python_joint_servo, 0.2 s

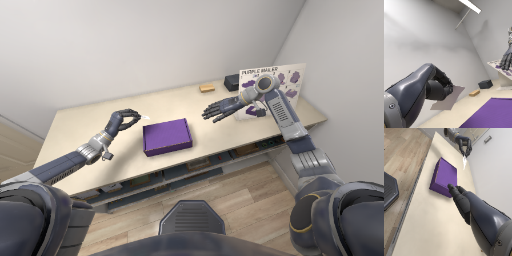R joints 42 57 -57 82 80 -91 -60, 510 -160 163, 8 -2 -100, 6 100 -1, 29, tips 56 104 74, 26 143 97, 4 154 102, -18 144 97, -40 123 85. L joints 86 73 -126 91 43 49 35, 498 254 196, 64 -64 -42, -47 10 -88, 0, tips 15 -43 124, 21 -53 125, 4 -53 126, -12 -49 120, -27 -49 109. Torso joints 599. Base. Head 0 54. Camera 106 1 651, 59 0 -81, 0 -100 0
right.servo_j([0.730, 0.995, -0.993, 1.431, 1.395, -1.586, -1.042])
right.gripper.move(0.029)
right.move_thumb(0.056, 0.104, 0.074)
right.move_index(0.026, 0.143, 0.097)
right.move_middle(0.004, 0.154, 0.102)
right.move_ring(-0.018, 0.144, 0.097)
right.move_little(-0.040, 0.123, 0.085)
left.servo_j([1.508, 1.267, -2.199, 1.584, 0.747, 0.851, 0.616])
left.gripper.move(0.000)
left.move_thumb(0.015, -0.043, 0.124)
left.move_index(0.021, -0.053, 0.125)
left.move_middle(0.004, -0.053, 0.126)
left.move_ring(-0.012, -0.049, 0.120)
left.move_little(-0.027, -0.049, 0.109)
torso.move(0.599)
base.move(0.000, 0.000, 0.000)
head.move(0.000, 0.941)

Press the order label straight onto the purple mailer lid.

right.servo_j([0.604, 1.051, -0.981, 1.273, 1.411, -1.557, -1.162])
right.gripper.move(0.030)
right.move_little(-0.040, 0.124, 0.083)
left.servo_j([1.478, 1.200, -2.204, 1.635, 0.743, 0.825, 0.602])
left.move_thumb(0.017, -0.060, 0.117)
left.move_index(0.020, -0.038, 0.119)
left.move_middle(0.004, -0.045, 0.122)
head.move(0.001, 0.939)
